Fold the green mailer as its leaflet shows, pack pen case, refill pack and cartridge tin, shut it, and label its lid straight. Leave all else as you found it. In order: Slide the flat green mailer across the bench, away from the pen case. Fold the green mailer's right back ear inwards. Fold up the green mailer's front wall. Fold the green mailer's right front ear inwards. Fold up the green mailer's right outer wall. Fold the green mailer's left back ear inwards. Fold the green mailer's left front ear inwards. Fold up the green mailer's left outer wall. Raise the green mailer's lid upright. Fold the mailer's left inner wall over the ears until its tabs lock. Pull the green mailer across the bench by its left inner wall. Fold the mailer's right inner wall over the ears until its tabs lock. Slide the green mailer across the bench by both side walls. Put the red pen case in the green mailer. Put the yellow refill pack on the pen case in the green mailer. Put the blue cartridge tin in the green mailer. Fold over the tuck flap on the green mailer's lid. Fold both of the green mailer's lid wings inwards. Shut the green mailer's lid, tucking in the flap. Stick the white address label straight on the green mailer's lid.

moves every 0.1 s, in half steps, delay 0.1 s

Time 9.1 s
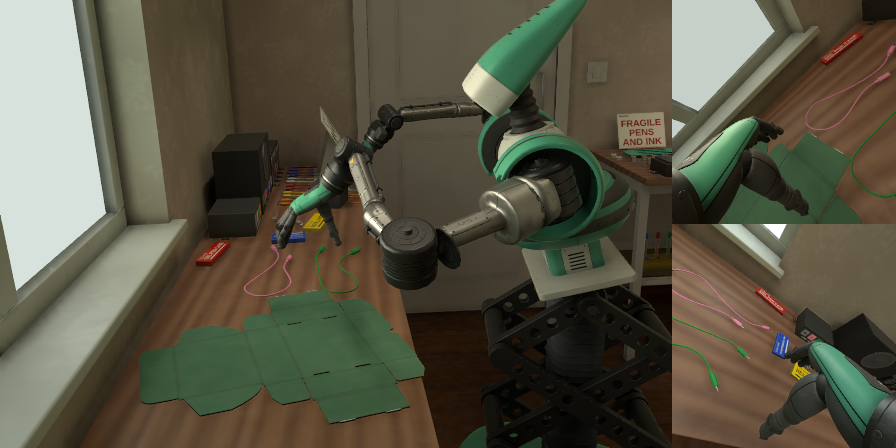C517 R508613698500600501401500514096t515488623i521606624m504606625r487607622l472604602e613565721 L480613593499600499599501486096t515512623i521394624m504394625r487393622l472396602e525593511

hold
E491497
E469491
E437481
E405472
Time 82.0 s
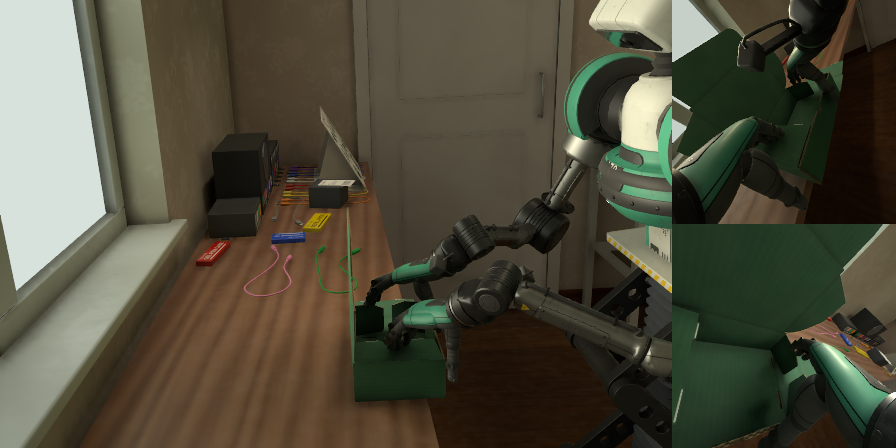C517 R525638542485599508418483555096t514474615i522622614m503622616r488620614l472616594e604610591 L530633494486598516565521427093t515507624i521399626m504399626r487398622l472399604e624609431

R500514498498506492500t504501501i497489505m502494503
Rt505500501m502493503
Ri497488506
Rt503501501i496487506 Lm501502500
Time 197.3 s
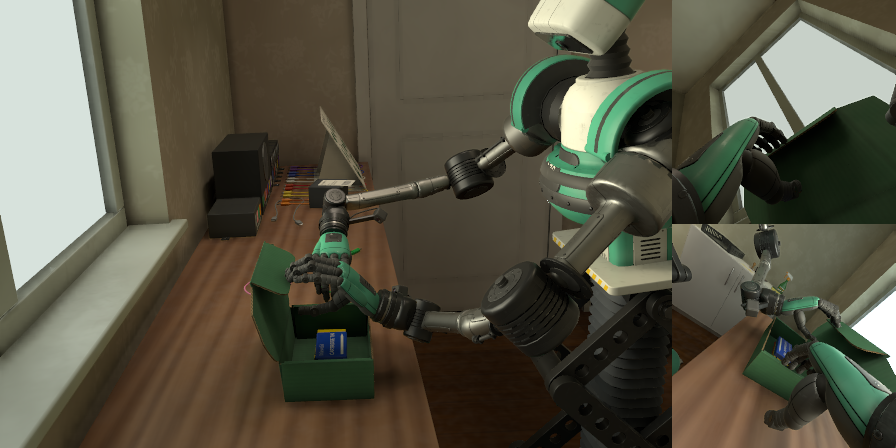C517 R496634564498593464496464407073t515502624i521590625m504591625r488591621l473590608e573589627 L478611520402520500520598500059t515490624i521416626m504415625r488416622l473415609e557591447

L568460493500502498500i500502500m500502500
R502510500 L556440485500500490500
R502500500 L542434477500500480500
R502490500m500495501 L532438474500500474500m499500500
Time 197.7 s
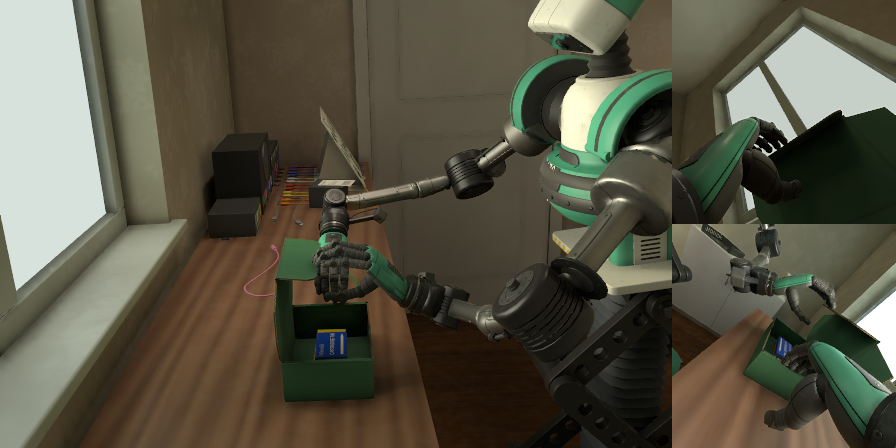C517 R496634564498593464496464407073t515502624i521590625m504590625r488591621l473590608e573589627 L492601517403524501524597500057t515490624i521418626m504418625r488416622l473415609e560587435

R502480500504502498500 L520462484500500482500i500499500m500499500
R502474498502502500500m500501500
R502484500m500504499 L500498500
R500494500m500504499
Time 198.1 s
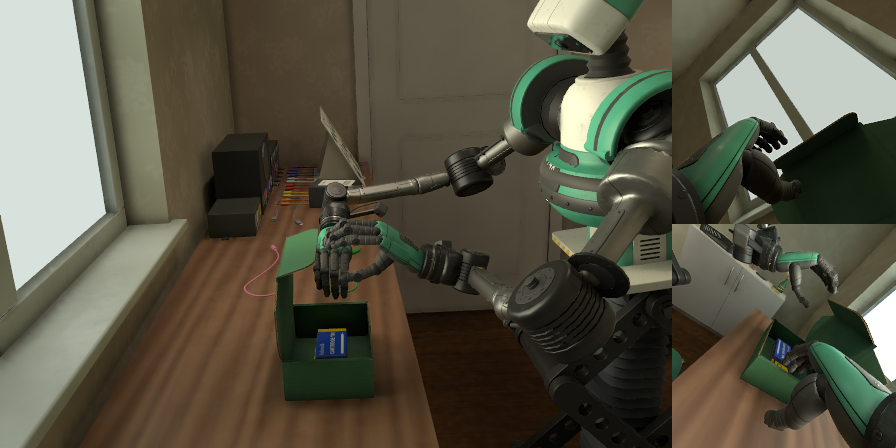C517 R497631563498594466495466406071t515502624i521590625m504586626r488591621l473590608e573588629 L496595515406535501535594500058t515490624i521417626m504417625r488416622l473415609e561584431

Rm500503500
hold
R500498504500504498500t500504500i500497500m500497500r500497500l499496501 L500500492t500497500i500502500m500503500r500503500l500502500e498492494
R500486524496522490500t500506500i500494500m500494500r500495500l499493501 L499500454500502498500t500495500m500501500e517474458
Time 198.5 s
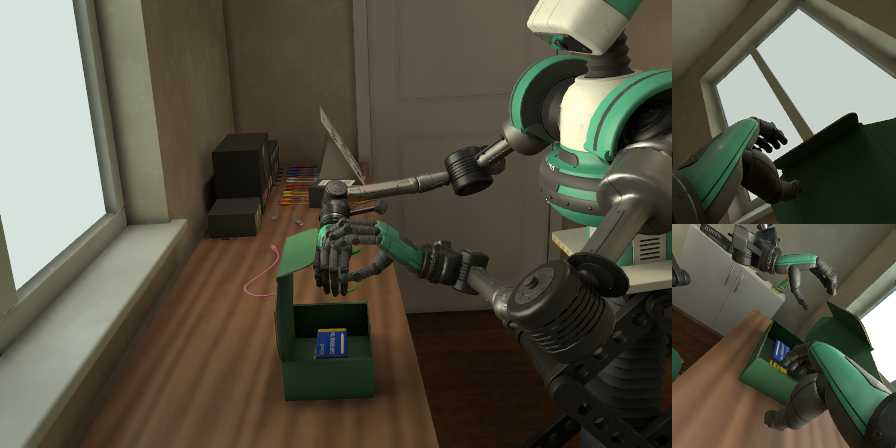C517 R496630563498594466496466406073t515502624i521590625m504590625r488591621l473590608e573587629 L495595515406534501534594500058t515490624i521417626m504417625r488416622l473415609e561584431

R499472546492540480500t500506500m500495500r500495500 L493500414502504492500t501486499i500507499m500503499l500502500e539456425
R499464552490550474500t500506500i500494500m500495500r500495500l500497500 L483500406510508476500t500497500i500501500m500501500e549442413
R497462550490552474500t500505500i500495500m500495500r500495500 L471500420519512460500t500503500e551434421
R489462542490550474500t500504500i500498500m500499500r500496500 L465500437521514452500e547432437
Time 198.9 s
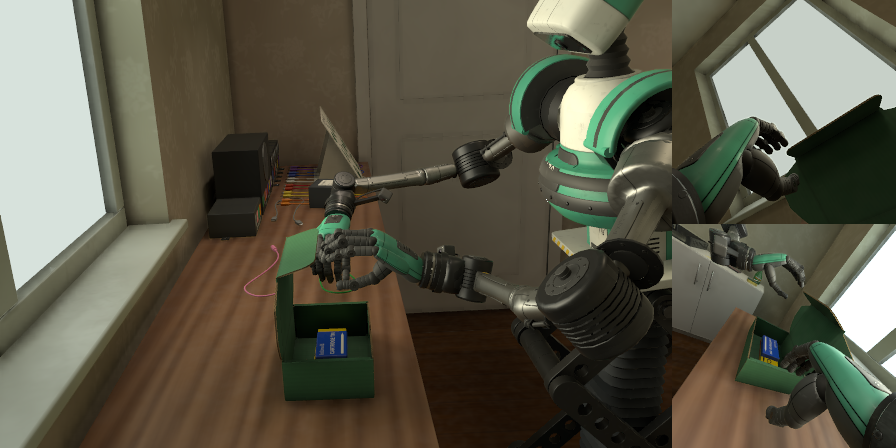C517 R496624573501592461462464415058t515510624i521583625m504584625r488584621l472583609e582582638 L493596498411546507546589503046t516481624i521421625m504420625r488419622l473417609e571572413

R482464532490550474500t501515499i500492500m500496500 L463500449521514450500e541434449
R474464518490552474500t500503500i500498500m500499500 L463502457521516450500e533442462
R468462508490552474500t500498500i500501500 L463502461521516450500e526448472
R462460499492550474500i500503500 L461502463521516450500e516454482
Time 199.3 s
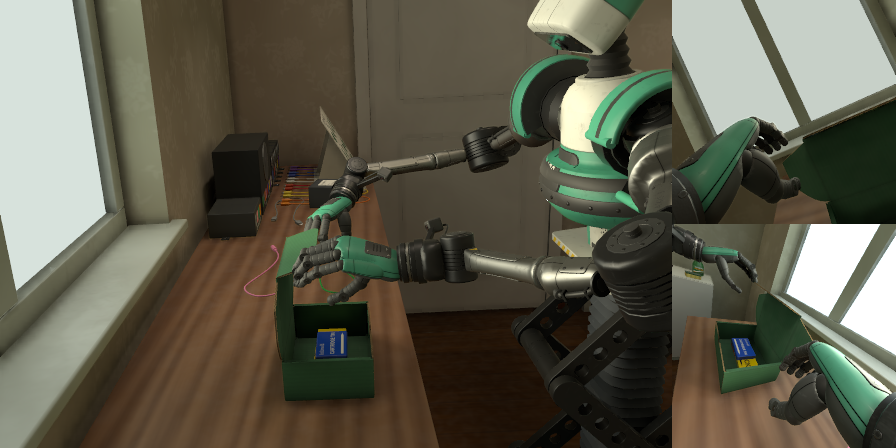C517 R493617578502589455430469436044t515519624i521577625m504580625r488582621l472583609e586577642 L486597489432570523573568508052t515487624i521419626m504419625r488419622l473417609e577562406

R458460495492550476500 L463502465523514450500e504456490
R460466491492546478500 L466504469521512454500e494458496
R462468489492540480500 L468502474517512462500e486462502
R466470489492536482500 L472504476515512464500
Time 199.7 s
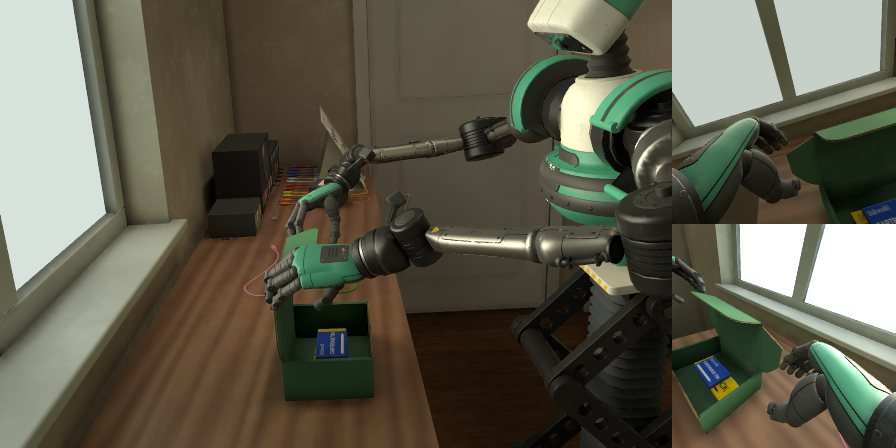C517 R484608577500586449407481467052t515513624i521580625m504581625r488581621l472583609e583571644 L479598482464583541593537507052t515487624i521419626m504419625r488419622l473417609e578552404

R468472492494536484500 L474504478515510466500
R470474492494534484500 L474502478514508468500
R472476492494530484500 L476504480512508470500e476498514
R482486496496520490500 L486502490508506482500
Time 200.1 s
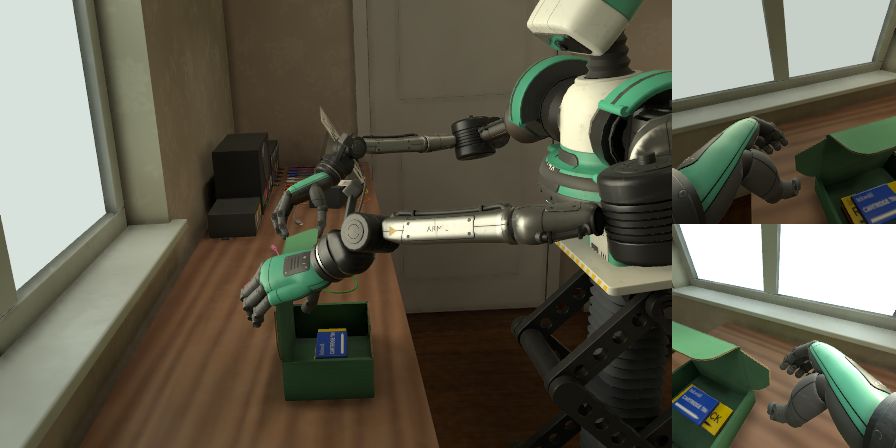C517 R476602575497583445401492494052t515513624i521580625m504581625r488581621l472583609e578571642 L474599477488584553599512503052t515487624i521419626m504419625r488419622l473417609e573546406

R494494498
hold
L504498502500500500500
R502500500
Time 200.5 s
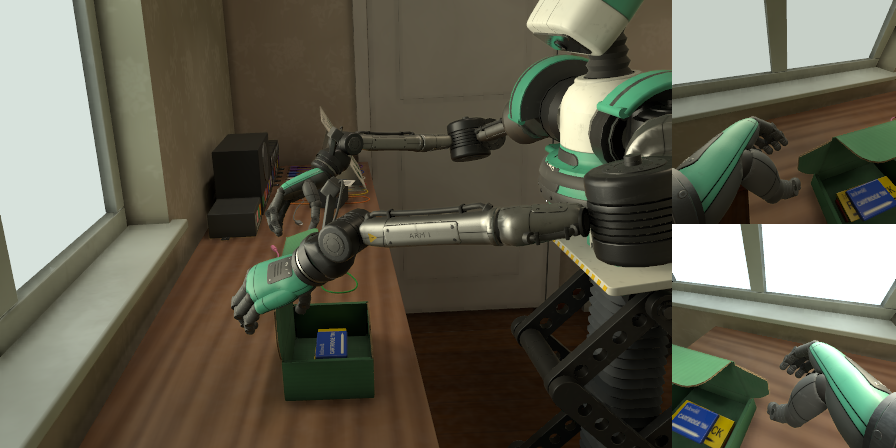C517 R474600574495583444400496503052t515513624i521580625m504581625r488581621l472583609e576571641 L472599476496583556600504500052t515487624i521419626m504419625r488419622l473417609e571547407

hold
hold
hold
R502500500
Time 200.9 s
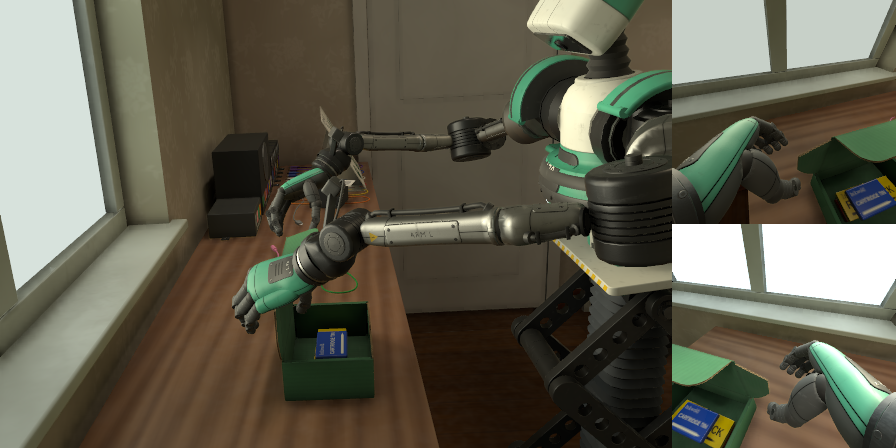C517 R474600574495583444400496503052t515513624i521580625m504581625r488581621l472583609e576571641 L472599476496583556600504500052t515487624i521419626m504419625r488419622l473417609e571547407

hold
hold
R500500498
hold
R498506486t500505500i500495500m500495500r500495500l500496500 L498506512t500495500i500505500m500505500r500505500l500504500
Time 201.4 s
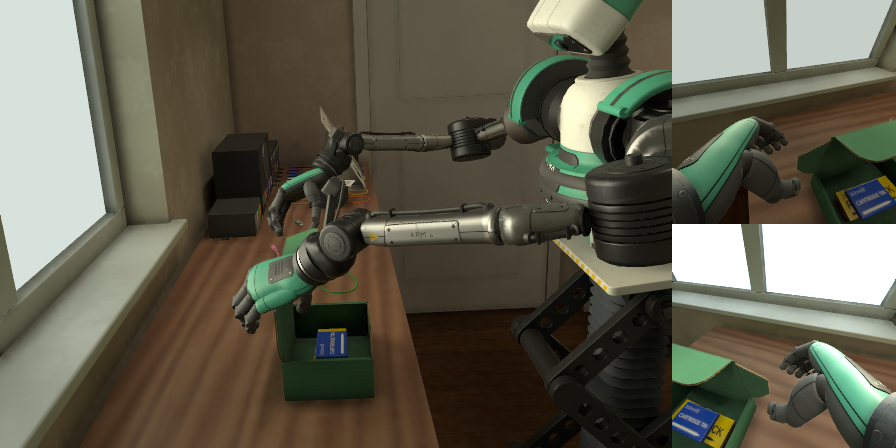C517 R474601574495583444400496503052t515513624i521580625m504581625r488581621l472583609e576571641 L472599476496583556600504500052t515487624i521419626m504419625r488419622l473417609e571547407

R497516464 L495516534500502498500
R495526448500500498500t500505500i500495500m500495500r500495500l500496500 L495526550i500505500m500505500r500505500l500504500
R493528444t500504500i500495500m500495500r500495500l500496500 L493530554t500496500i500506500m500505500r500505500l500504500
R493522458500498498500t500503500i500495500m500495500r500495500l500496500 L495522542i500506500m500505500r500505500l500504500
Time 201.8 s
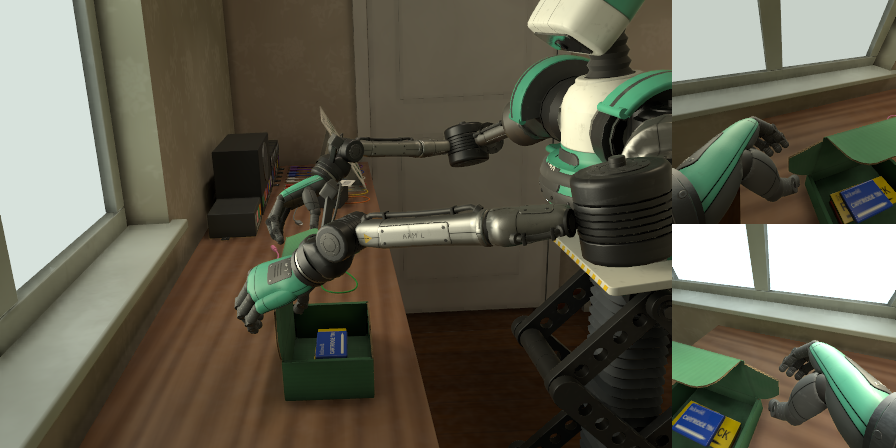C517 R474604567496583444400497502043t515518624i521575625m504576625r488577621l472579609e573574638 L472602482498583556600503499043t515482624i521424626m504424625r488424622l473421609e567548409

R498508480t500503500i500495500m500495500r500495500l500496500 L498508520t500497500i500506500m500505500r500505500l500504500
Rt500503500i500495500m500495500r500496500l500496500 Lt500497500i500506500m500505500r500505500l500504500
Rt500504500i500495500m500495500r500496500l500495500 L502498500t500496500i500506500m500505500r500505500l500504500
Ri500495500m500495500r500496500l500495500 L502500500i500506500m500505500r500505500l500505500
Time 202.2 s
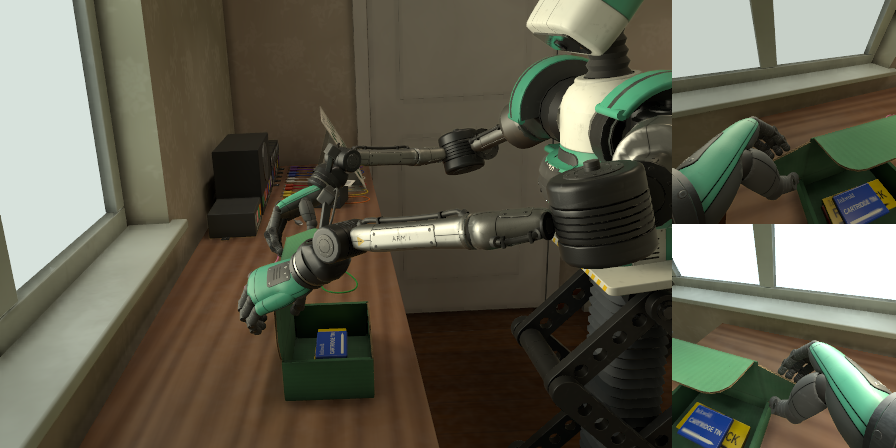C517 R473607562497583444400498501033t515521624i521569625m504570625r488571621l472574609e570577635 L471605488498583556600503499033t516479624i521432626m504431625r488430622l472426609e564549412

Rt500504500i500495500m500495500r500496500l500495500 L500500500500500498500t499496500i500506500m500505500r500505500l500505500
Rt500504500i500495500m500495500r500496500l500495500 Lt499496500i500506500m500505500r500505500l500505500
R500500500t500504500i500495500m500495500r499496500l500495500 Lt500496500i500506499m500505500r500505500l500505500
Rt500504500i500495500m500495500r499496500l500495500 Lt500496500i500506499m500505500r500505500l500505500
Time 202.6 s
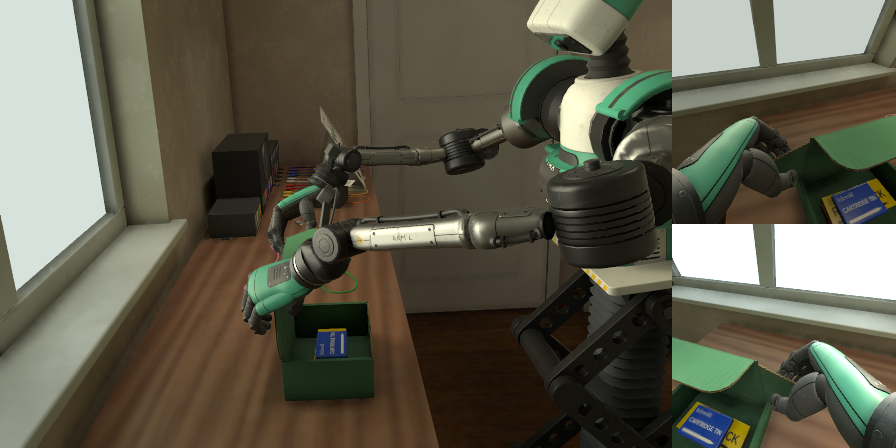C517 R473607562497583444400498501022t515526624i521563625m504563625r488566621l472568609e570577635 L471605488498583556600502499021t515474624i521439626m504437625r488437622l472432609e564549412

Rt500504500i500495500m500495500r500496500l500494500 Lt500496500i500506500m500505500r500505500l500506500
Rt500504500i500495500m500495500r500495500l500494500 Lt500496500m500505500r500505500l500506500
Rt500504500i500494500m500495500r500495500l500494500 Lt500495500i500505500m500505500r500505500l500506500
Rt500504500i500494500m500495500r500495500l500494500 Lt500495500m500505500r500505500l500506500
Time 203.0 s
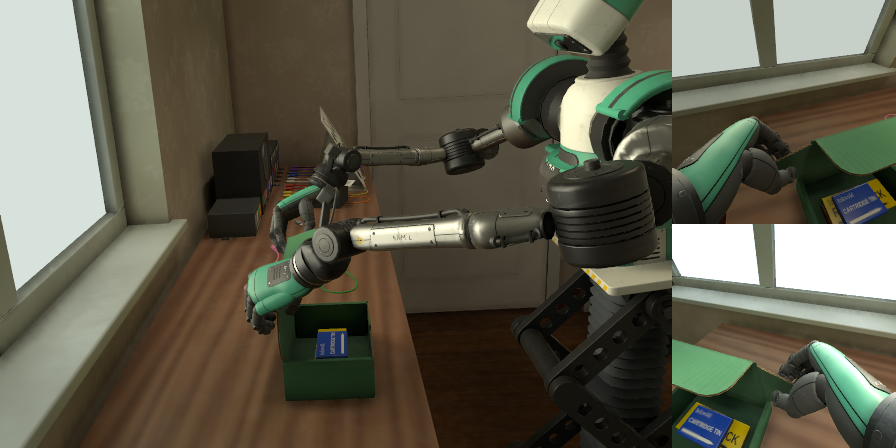C517 R473607562497583444400498501012t515530624i521557626m504557626r487560621l472561609e570577635 L471605488498583556600502499010t515470624i521446626m504443625r488443622l472439610e564549412

Rt499505500m500495499r500495500l500494500 Lt500495500m500505500r500505500l500506500
Rt499505500i500497499r500495500 Lt500495500
Rt500505500m500498500r500495500 Lt500495500i500501500
R502500500500504500500t501505499i499496499m500499500r500495500l500497500 L502500500500496500500t501490497i500506498m500502499r500505500l501505500
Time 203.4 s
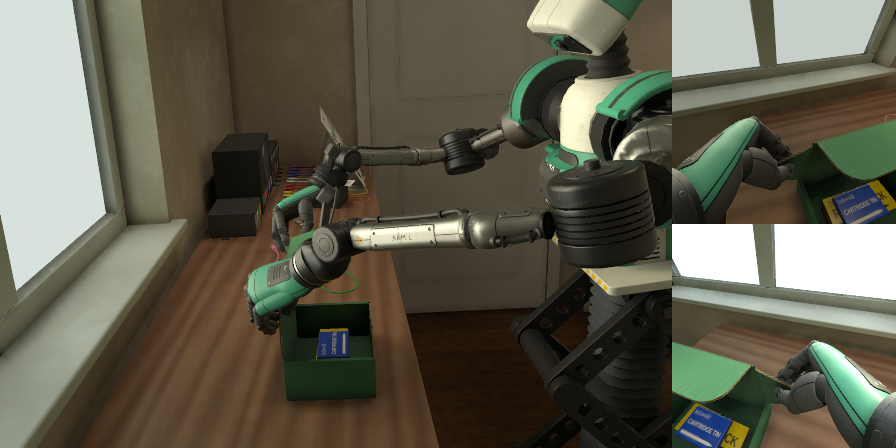C517 R473607562497583444400498501001t515535625i521551626m504552625r487553622l472553609e570577635 L471605488498583556600502499001t515465625i521449626m504449626r488449622l472447610e564549412

R508500500500520494500t502516494i499490496m500496498r500494500l500496500 L510502500500480494500t502479491i499513494m500506496
R518500498498538488500t503526488i498484493m500493496r501496498 L520502502502464488500t504471486i498517492m500509495r501505497
R522502496496546488500t503529486i498483492m500492495r501495498 L522502504502454488500t503471486r501506497
R520500494494548488500t503530486m501492496r502494497 L522500506504452488500t503471486i498516492
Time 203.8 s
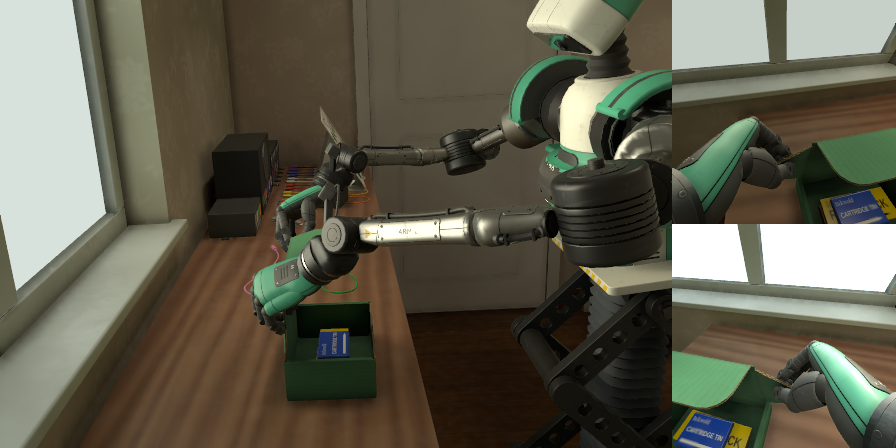C517 R475607562493583444401502516000t515537624i522549625m504551625r487550622l472550610e571577635 L473605488494583556599498513000t515463624i522451625m504450625r488450623l473451610e565548411

R518500490492548488500r501495498 L520502508506452488500r501505497e494504506
R518502488492548488500i496484493r501494497 L518502510508452488500r501506497e488500510
R518502486490548488500 L518502514510452488500
R518502482488548490500 L518504516510452488500r501504498
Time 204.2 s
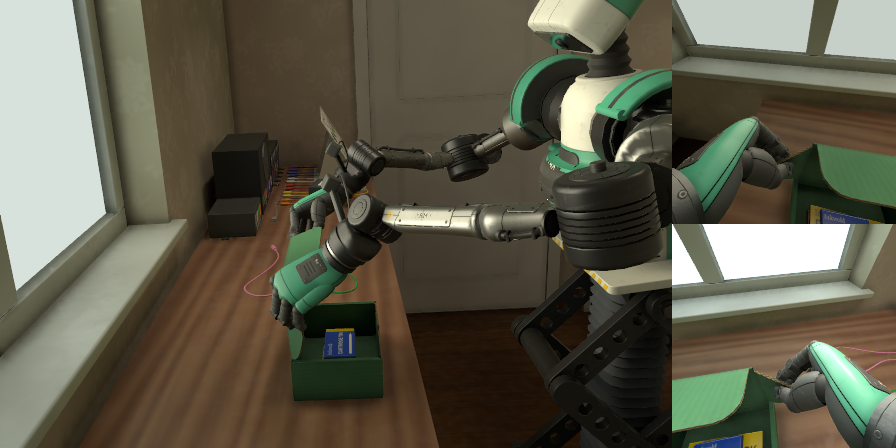C517 R478607561479581446414511549000t515537624i522549625m505550625r487551622l472549609e571581632 L476605489480581555588490547000t515463624i519451625m503450625r488450622l473451610e565549412

R516504482488548490500e479524466 L516504518510452488500
R514504480488548490500t504530486r501496499e477522462 L516504518512452490500
R510506478488548492500e477526456 L514506520514454492500
R510506476486548494500 L512506522514454492500
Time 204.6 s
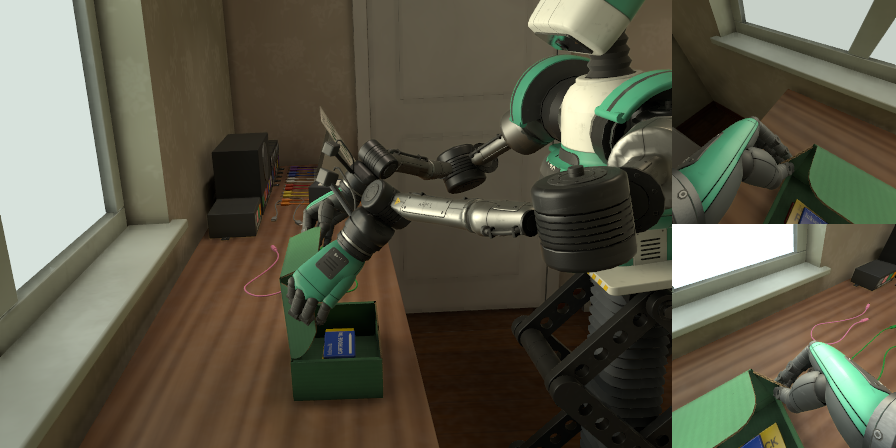C517 R481606558465579449438521575000t515537624i521548625m505550624r487549621l472549609e568586626 L480605491466579551564480574000t515463624i519451625m503450624r488451621l473451610e560551416

R508506476484548494500 L510504524514452492500
R506506476484546496500 L508504526516452494500t504469486i500516493r500502499e465510541
R504506474484546498500 L506504526516454496500e469516542
R506506474484544502500 L508506526516458500500e477538540
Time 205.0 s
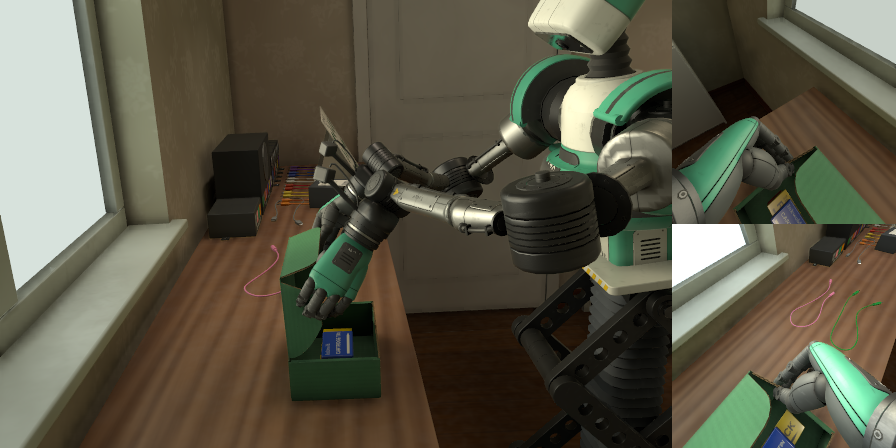C517 R483607554448575458472531591000t515535624i521548625m505550625r487550622l472549609e562593612 L481605495449575543530469590000t514464624i520451625m503449625r488450621l473451610e552554425

R516512480488526516500 L518512520514474514500e506576518
R530520488494508530500t505532485i498486493r501494497 L532518512510492530500e538606497
R538524493495500536500e562534525 L540522509507502536500e560612489
R536528493495498538500e578544515 L538526507505502538500e570606493
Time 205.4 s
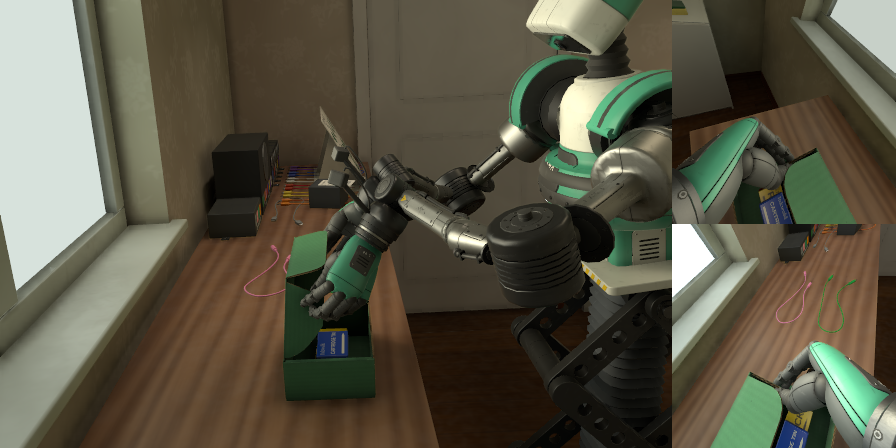C517 R486608552433566466485533593000t514535624i521548625m505551625r487551622l472549609e565596611 L484607497434566537519467592000t514465624i521451625m503448625r487449622l473451610e554568427

R532532492495496538500e586546509 L534530507505502538500e576598497
R530534494495496538500e588542505 L530532508507504538500e586594503
R530538494497498538500e588536501 L528534506507504540500e598592509
R526538494497498540500t506533485i498488495m499493497e586530495 L528534506505504540500e614590522
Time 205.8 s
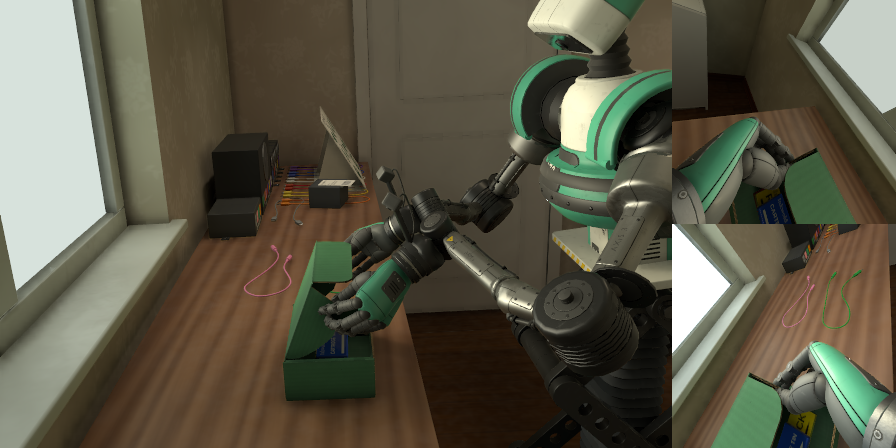C517 R492613552417544465476528593000t514535624i522547625m505551625r487551622l472549609e582605613 L491612497419545537527473592000t514465624i521451625m503448625r487449622l473451610e570589427

R524540494497496538500e582524491 L524534508505504538500t505468485i499514493m502511495e631590540
R522540494497496536500e588528473 L522534506505504536500e645584562
R514530494498496522500e568520473 L516526502504502524500e607552550
Re532508486 Le546518521
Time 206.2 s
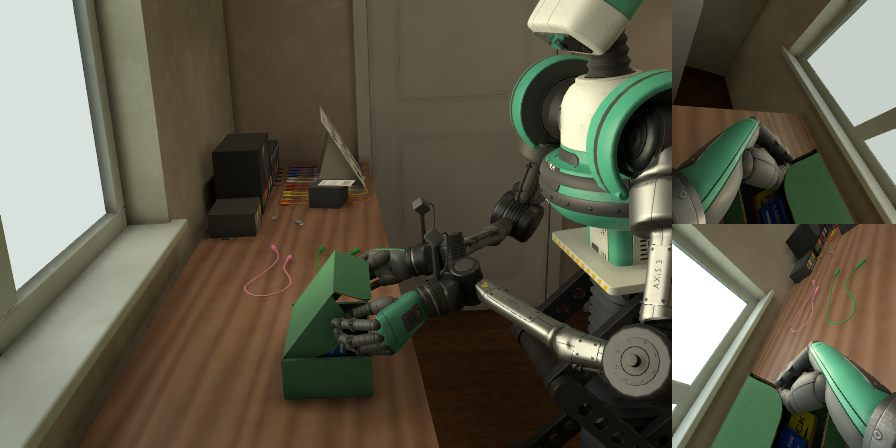C517 R497619551408519466469519593000t514535624i519548625m504551625r487550622l472549609e600611610 L495618498410520538534481592000t514465624i518451625m504448625r487449622l473451610e596608436

hold
hold
R500506496t506531486r501495498
R500508498506496498500t503516495i501494498m501496498r501498499 Lt506473488i502512495m501508496
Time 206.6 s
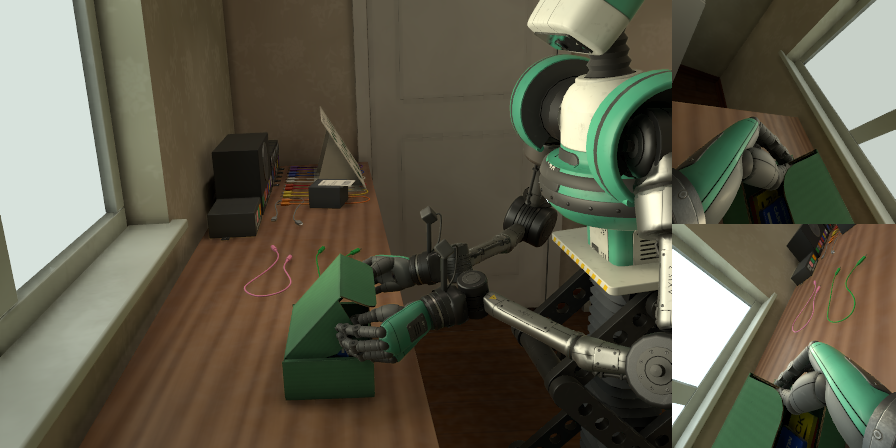C517 R498620551408516465468518593000t514535624i519548625m503551625r487551622l472549609e604613607 L496619497409517537534482592000t513464624i518451625m504448626r487448622l473451610e602611439

R502510502514496498500t500499500i500501500m500500499r500500499e510502498 Lt505477491i502509497m501507497r501504498
R504514504518496498500m500501500r500501500l500501500e520502494 Lt505480492i501508497
R506514504520496498500t499498500i499501501m499503501r500502500l500502500e518500498 Lt504482493i499507497r500504498
R514508504516496498500t499499500i499504501m500503501r500503501l500503500e514498506 Lt504483494i499506497m499506497r500503498
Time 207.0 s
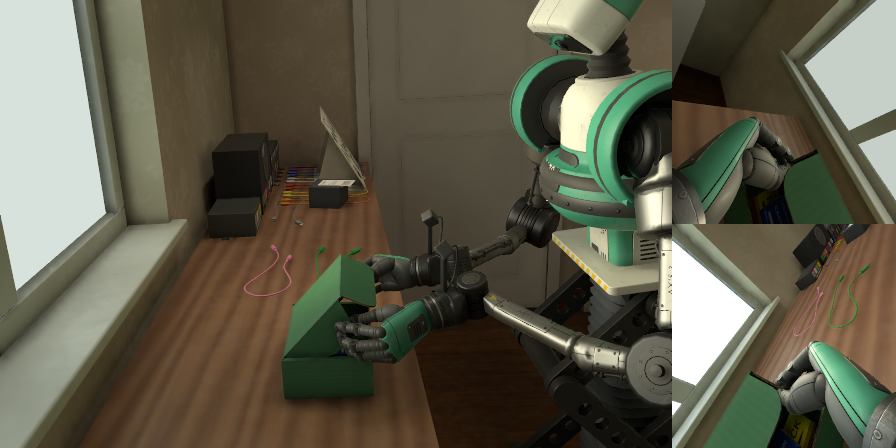C517 R499622552408519467468508594003t514532625i519549625m504552625r487551621l472550609e606613607 L496619497409516537535482592000t514465624i521451625m505448626r488448622l473451610e602610439

R524504504508498498500t499497499i499506501m500504500r500504500l500504500e516496512 Lt503483495i499505498m499505498r500502499
R534496507t500492499i500515499m500510499r500511500l500513500e520494516 Lt503484495i499504499r500501500
R540492509t501486499i501519499m500514500r500516500l499519500e526490520 Li500503499
R542496513496500500500t501487500i502515500m500513501r500512500l500513500e530486524 Lt503485495m501504498
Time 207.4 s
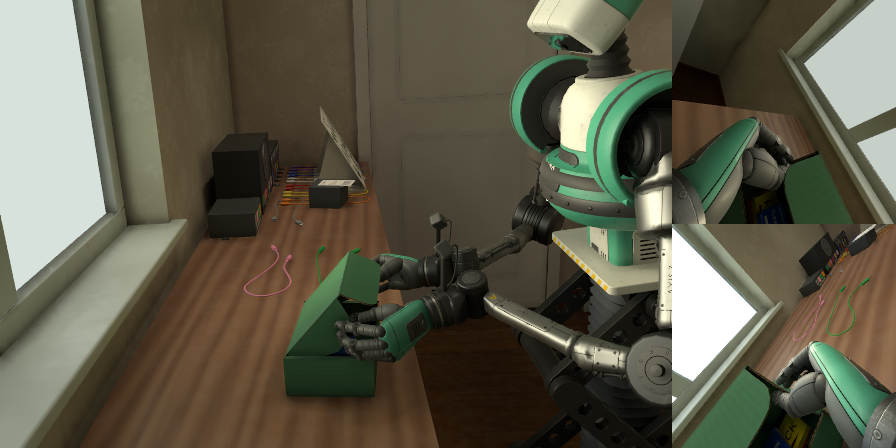C517 R503622553408522467467503594012t514529624i518556626m503557625r487556622l473555609e609612609 L496619498409516539536482592000t514465625i521452625m504449625r487448621l473451610e602611439

R540500519490500500500t501494500i502507500r500508500l500509500
R524500514t501502500m501503500l500504500
Rt500506501i501500500 L500502500
Lt503486495
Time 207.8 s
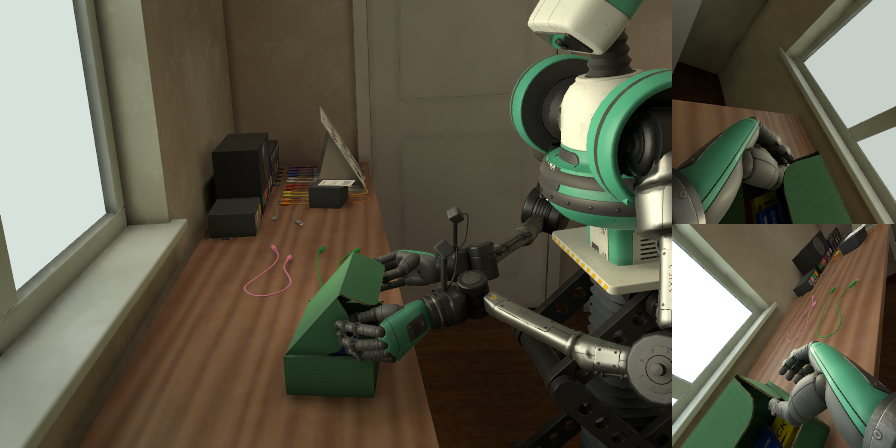C517 R511621556408521466467507594036t515519624i520570625m504570626r487570622l472571610e615609614 L496619498409516539536481591000t515465625i521452625m504449625r487448622l473451610e602610439

Rt500503500
hold
R500500500t500502499
R508498512496500494500t500496500i500505500m500506500r500505500l500506500
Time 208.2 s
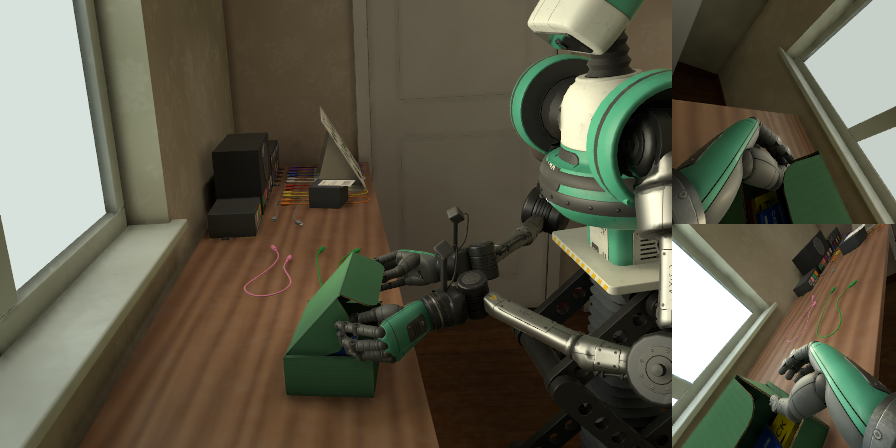C517 R511621556408521466467507594032t515523624i521570625m504570625r487570622l472572610e615609614 L496619498409516539536481591000t515465624i521452625m504449625r487448622l473451610e602610439

R524496532490500486500t500489500i500510500m500511500r500511500l500511500e538484521
R527492544482502476500t500486500i500514500m500514500r500513500l501511500e558482515
R519490546478502470500t500489500i500510500r500510500l501507500e558486501
R503482534490492468500l500504500e536492499
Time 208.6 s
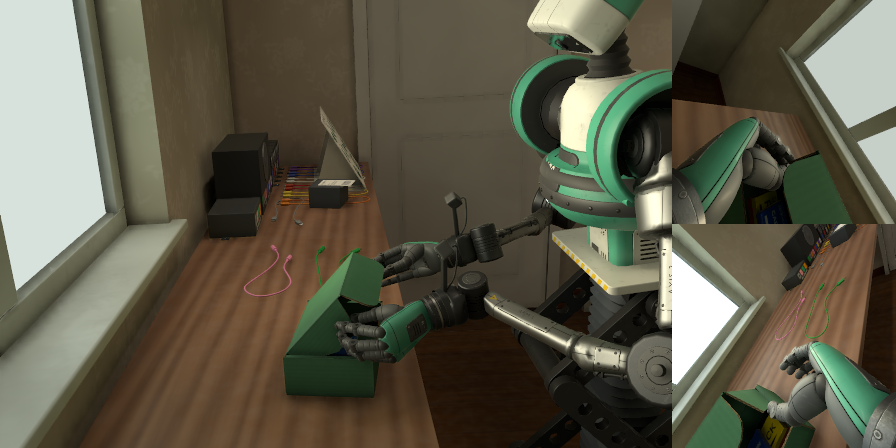C517 R515620564411529464469521593055t515512624i521582625m504582625r487582622l473583610e622606617 L497620498409516539536481591000t515465624i521452625m504449625r487448622l473451610e602610438

R486474512512474470500l500503500e490490522
R474470496528460472500
R472468492532454472500
R474468490532454472500
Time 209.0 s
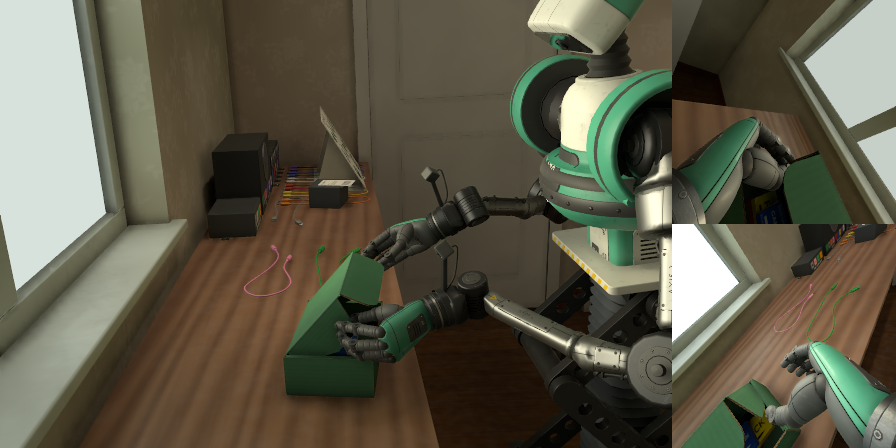C517 R512615565433556451452518586061t515508624i521585625m504585625r487585622l473587610e617603624 L496619498409516539536481591000t515465624i521452625m504449625r487448622l473451610e602610439

R472468490534454473500
R472470488534454473500e406472531
R472470488532454472500e404470521
R472470488532454472500 Li499502500m500503499r501503499
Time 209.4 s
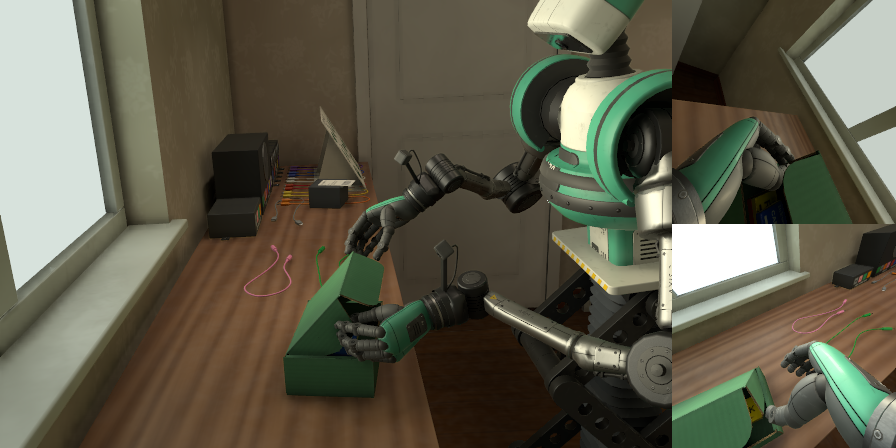C517 R508610563460577450431510572061t515508624i521585625m504585625r487585622l473587610e602599629 L496619498409516539536481591000t515465624i521452625m504449625r487448622l473451610e602610439

R474470484532454472500
R474470480532454472500e400468486
R472472474532454474500e398466476
R470472468532454474500
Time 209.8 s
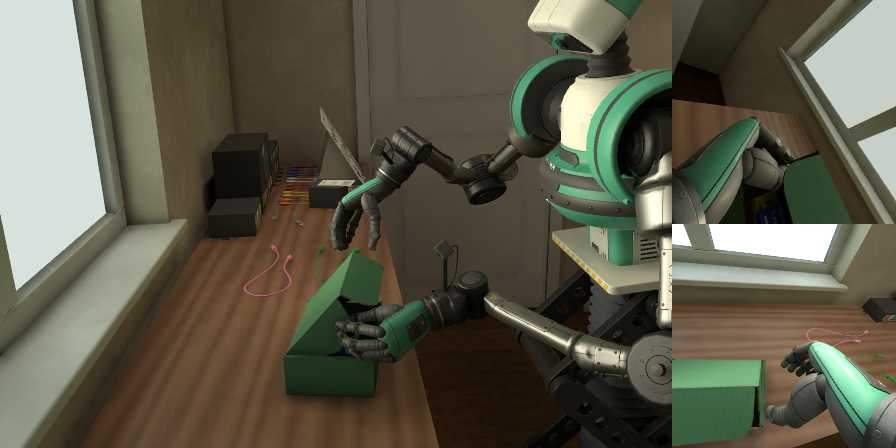C517 R503605560493593463413512547061t515508624i521585625m504585625r487585622l473587610e581593629 L497619498409516539536481591000t515465624i520452625m504449626r488448622l473451610e602610439

R473472458532454472500
R475472438530456474500
R477476412526462480500e405456417
R486486392518474486500e415442423
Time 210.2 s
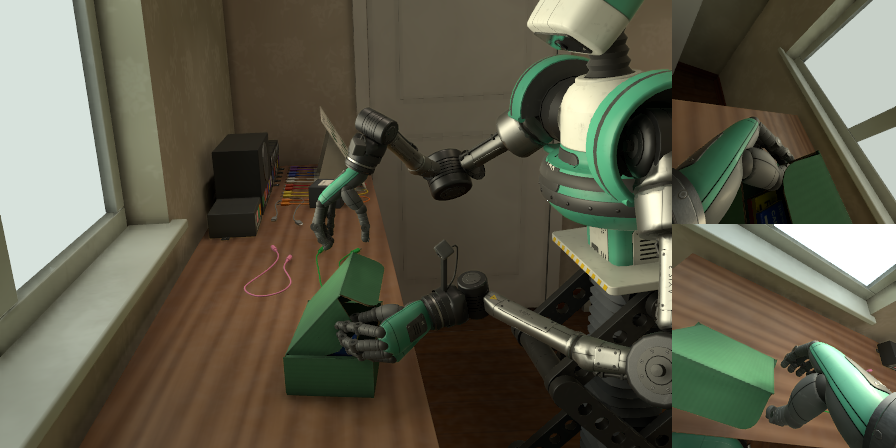C517 R498599547522597491404523518061t515508624i521585625m504585625r487585622l473587610e553583612 L496620498409516539536481591000t515465624i520452625m504449626r488448622l473451610e602610439

R496498382508488494500e433444429
R506524396e463478437
R515558422
R517562452
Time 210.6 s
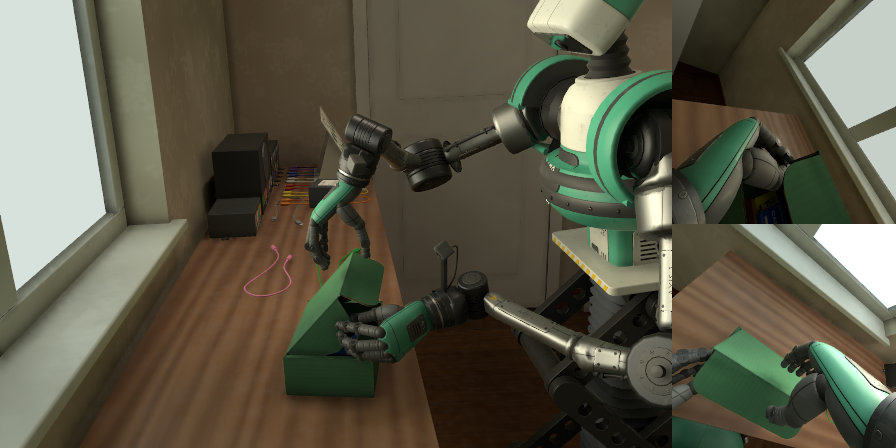C517 R498602527525597497404526514061t515508624i521585625m504585625r487585622l473587610e544576600 L496620498409516539536481591000t515465624i520452625m504449626r488448622l473451610e602611439

R508532480
hold
R500502500500500500500
hold
hold
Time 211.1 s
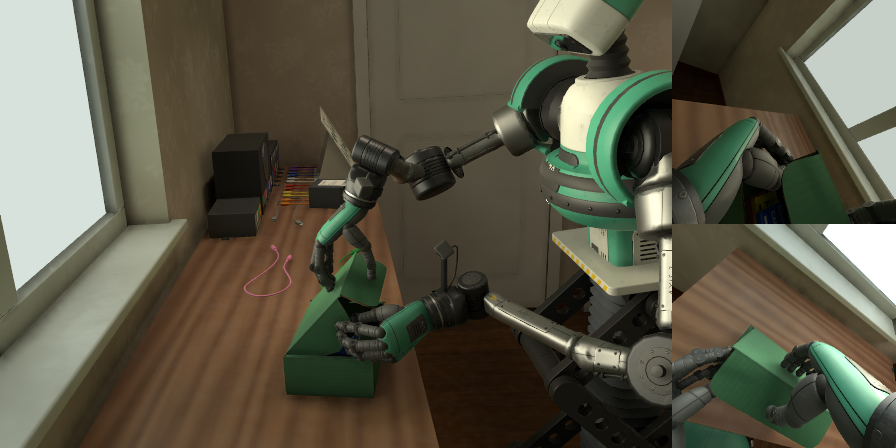C517 R500608523525597497404525514062t515508624i521585625m504585625r487585622l473587610e545580597 L497620498409516539536481591000t515465624i520452625m504449626r488448622l473451610e602611438

L500502498492506502500t501492498i500501500m500502499r500501499e510500498
L500504496484510502500t500499500i500499500m500501500r500501500e520500498
L502508496480512502500t500501500m500499500r500499500l500499500e524498496
L504508496480514502500t500502500i500499500m500498500r500498500l500498500e526496492
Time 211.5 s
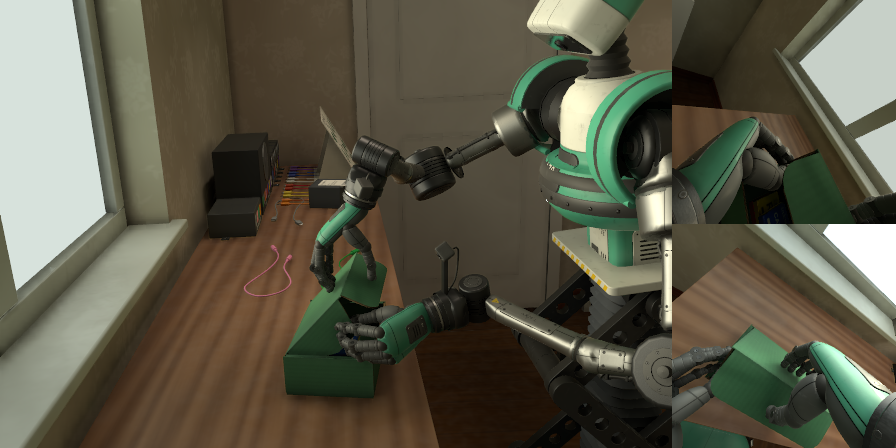C517 R500609523525597497404525514062t515508624i521585625m504585625r487585622l473587610e545580597 L497620497411518541539487591001t515466625i521451625m504449626r488448621l473451610e604611438

R500500502 L514504494486514502500t500502500i500498501m500497500r500497500l500497500e528494486
L522496492492512500500t500503499i500497500m500497500r500496500l500496500e530492482
L532492490t500507500i500487501m500489500r500491500l500490500e538492487
L540492487t500511500i500485500m500485500r500489500l500484500e542490487
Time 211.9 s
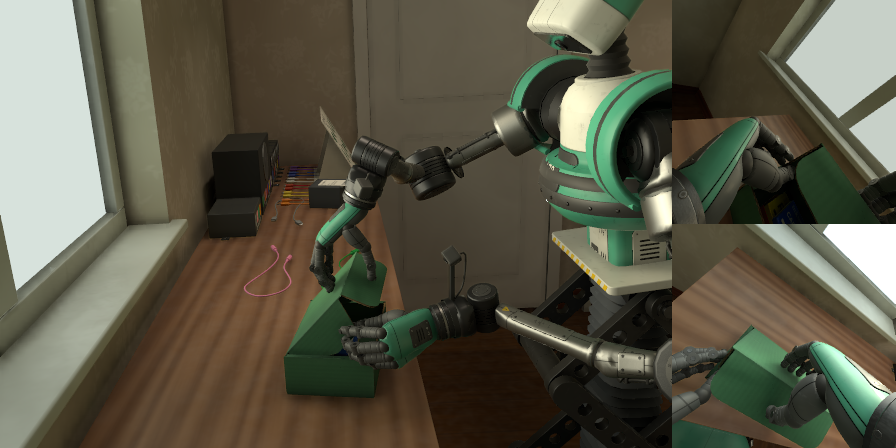C517 R500609523525597497404525514062t515508624i521585625m504585625r487585622l473587610e545580597 L499621496415522548548497588006t515469625i521448626m504446626r488445622l473449609e610609435

L542494479506500500500i500484499m500486500r500490500e550486485
L538498475510500500500t500504500r500491500e554486487
Rm499499500 L524498484508500500500t500499500l500493500e534490495
hold
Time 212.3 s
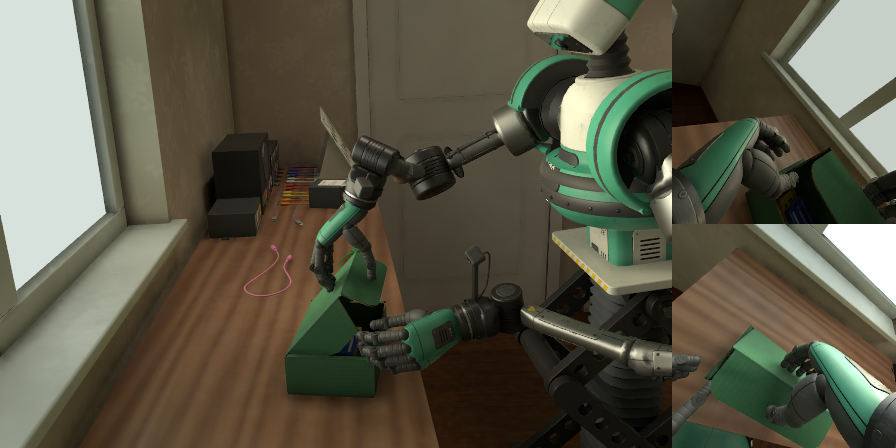C517 R500609523525597497404525514062t515508624i521585625m504585625r487585622l473587610e545580597 L508620492416521549549494587032t515479625i521432626m504431626r488433621l473433610e621607432

hold
hold
L496496476504498486500e510494494
L495490454508498470500e514488484
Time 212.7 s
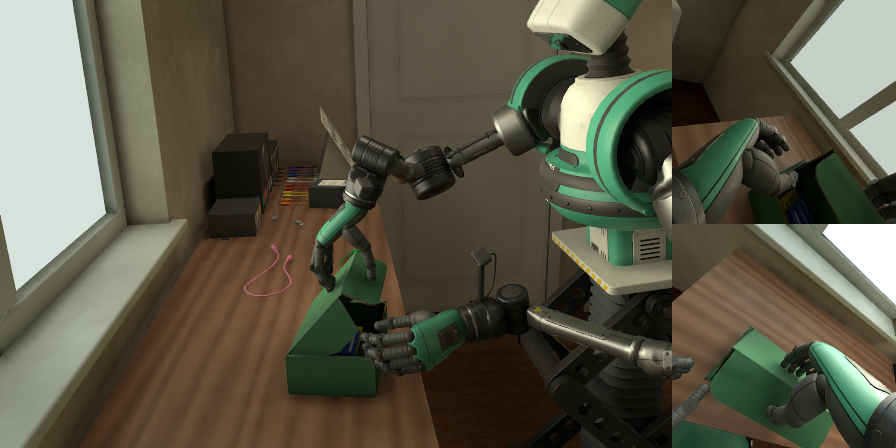C517 R500609523525597497404525514062t515508624i521585625m503585625r487585622l473587610e545580597 L509620492416521550549493587032t515477625i520431626m504430626r488430621l473428610e622606432

L497486448511498466500
Rm501500500 L497488454510498468500
L496492472506500480500
hold
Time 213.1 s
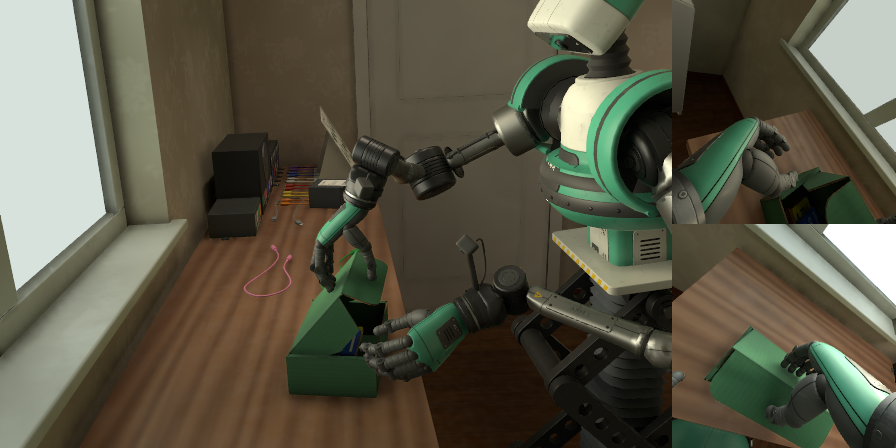C517 R500609523525597497404525514062t515508624i521585625m503585625r487585622l473587610e545580597 L508618481421535550544476586032t515477625i520431626m504430626r488430621l473428610e623602427

hold
hold
Rm500499500
R502500500t500503500i500497500r500497500l500499500 L498500494498500498500
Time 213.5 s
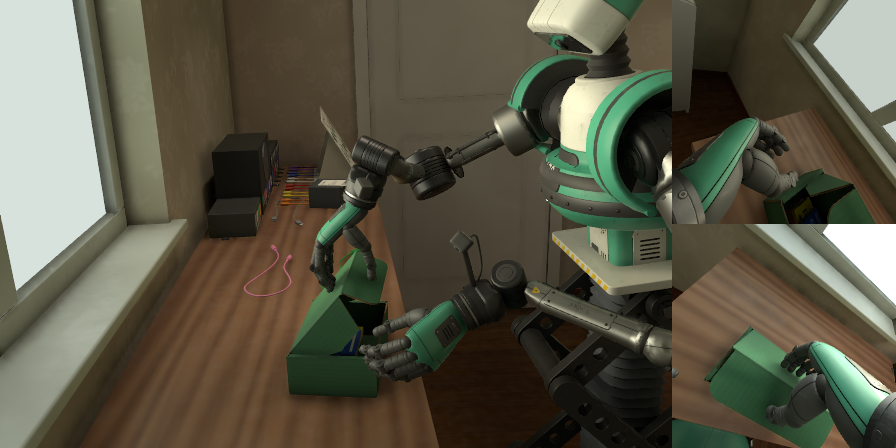C517 R500609523525597497404525514062t515508624i521585625m504585625r487585622l473587610e545580597 L508618480422537551543474586032t515477625i520431626m504430626r488430621l473428610e622601425

R506506504502502510500t500509500i500492500m499500500r500492500l500493500 L477500460496504498500
R512512506504504522500t500502500i500499500r500495500l499495500 L457498427492510498500e477450440
R516518504506504530500t500505500i500499500m500499500 L463494429480522496500e467426421
R516522500505502534500t501506500i500499500m500498500 L477492450466534491500e461408419
